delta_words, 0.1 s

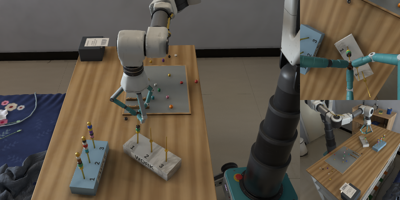R -66 771 773, 0 100 0, 99 0 -17, 8, tips 0 -10 167, 9 5 167, -10 5 167. Base. Camera 1729, -2 66 75, 100 4 0

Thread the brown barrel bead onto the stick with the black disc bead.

R left 1 down 4 away 1 close 8t500502499i497499499m503499499
